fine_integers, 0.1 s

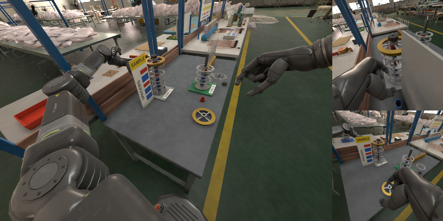R 489 46 348, -36 37 -86, 71 71 1, 29, tips 15 16 125, 15 77 126, 6 43 74, -10 40 66, -22 39 59. L 545 631 215, 18 -44 -88, -97 -22 -8, 29, tips 15 -16 124, 15 -77 126, 6 -44 74, -10 -40 66, -21 -39 59. Base. Head 37 40. Camera 122 55 559, 52 46 -72, 60 -80 -7
48900,4637,34752,-10041,-24320,-2875,2869,1490,1629,12460,1456,7684,12578,630,4311,7421,-1011,4026,6606,-2154,3903,5944,54474,63111,21517,22007,-17886,6268,2880,1521,-1635,12410,1523,-7658,12563,648,-4374,7411,-987,-4008,6594,-2105,-3899,5942,0,0,0,6483,7013

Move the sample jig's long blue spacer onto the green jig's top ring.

48922,4620,34748,-10037,-24316,-2873,2900,1503,1585,12461,1451,7660,12580,629,4320,7441,-1013,4031,6623,-2083,3879,5880,54751,63206,18235,22007,-17694,6352,2849,1529,-1595,12410,1527,-7662,12561,650,-4375,7421,-993,-3999,6590,-2162,-3910,5898,5,-14,-1,6457,7020
